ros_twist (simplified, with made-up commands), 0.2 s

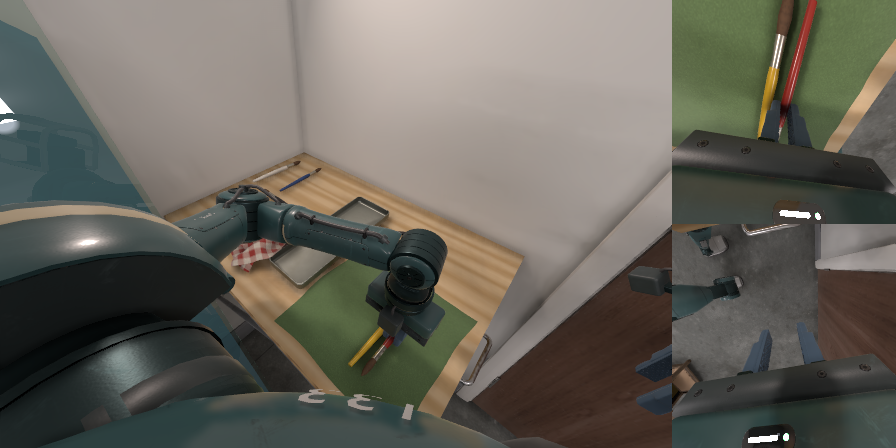R 427 -196 936, 0 -1 -100, 100 -2 0, 36. L 334 105 842, -1 0 -100, -10 -100 0, 12. Base. Head 38 42. Camera 95 52 1309, 59 46 -67, 62 -79 0

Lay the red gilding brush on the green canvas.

right_twist: {linear: {x: 0.000, y: 0.000, z: 0.000}, angular: {x: 0.00, y: 0.00, z: 0.00}}
right_gripper: {position: 0.036}
left_twist: {linear: {x: 0.002, y: -0.001, z: -0.009}, angular: {x: 0.00, y: 0.00, z: 0.00}}
left_gripper: {position: 0.010}
cmd_vel: {linear: {x: 0.000, y: 0.000}, angular: {z: 0.00}}
head: {pan: 0.00, tilt: 0.00}
